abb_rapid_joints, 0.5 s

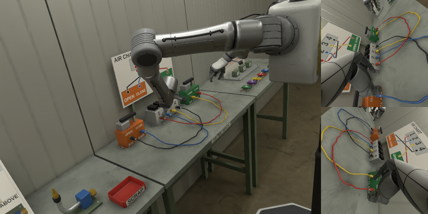R joints 66 77 -107 98 -33 -3 84, 630 -338 165, 40 -18 -90, 48 88 4, 27, tips 14 20 134, 16 81 135, 7 47 80, -11 43 71. L joints 82 61 -125 108 -17 -24 84, 628 201 163, 39 18 -90, -48 87 -4, 27, tips 14 -21 134, 17 -81 135, 7 -47 80, -11 -43 71. Torso joints 889. Base. Camera -227 1085 720, 65 -65 -39, -75 -64 -16
T_ROB_R: MoveAbsJ [66.5,76.6,-106.9,98.5,-32.8,-3.1,84.4], vmax, fine, tool0;
T_ROB_R: g_MoveTo 27.5;
T_ROB_R: Set_thumb [13.6,20.4,134.0];
T_ROB_R: Set_index [16.5,81.2,135.2];
T_ROB_R: Set_middle [7.0,46.9,80.3];
T_ROB_R: Set_ring [-10.7,43.4,71.2];
T_ROB_L: MoveAbsJ [82.5,61.1,-124.8,107.8,-17.0,-23.9,83.5], vmax, fine, tool0;
T_ROB_L: g_MoveTo 26.9;
T_ROB_L: Set_thumb [13.7,-20.7,133.8];
T_ROB_L: Set_index [16.5,-80.7,135.2];
T_ROB_L: Set_middle [7.0,-46.9,80.5];
T_ROB_L: Set_ring [-10.6,-43.1,70.9];
Set_torso [889.4];
Set_base [0.0,0.0,0.0];

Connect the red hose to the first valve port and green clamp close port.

T_ROB_R: MoveAbsJ [73.0,78.3,-116.5,105.1,-29.8,-11.7,86.7], vmax, fine, tool0;
T_ROB_R: g_MoveTo 27.2;
T_ROB_R: Set_thumb [14.1,20.1,134.0];
T_ROB_R: Set_index [16.5,81.3,135.2];
T_ROB_R: Set_middle [6.8,46.9,80.1];
T_ROB_R: Set_ring [-10.6,43.4,71.2];
T_ROB_L: MoveAbsJ [83.7,65.5,-127.6,114.9,-14.8,-31.2,83.5], vmax, fine, tool0;
T_ROB_L: g_MoveTo 26.8;
T_ROB_L: Set_thumb [14.0,-20.5,133.8];
T_ROB_L: Set_index [16.5,-80.0,135.1];
T_ROB_L: Set_middle [7.0,-46.9,80.6];
T_ROB_L: Set_ring [-10.6,-43.3,70.6];
Set_base [-0.1,0.0,0.0];
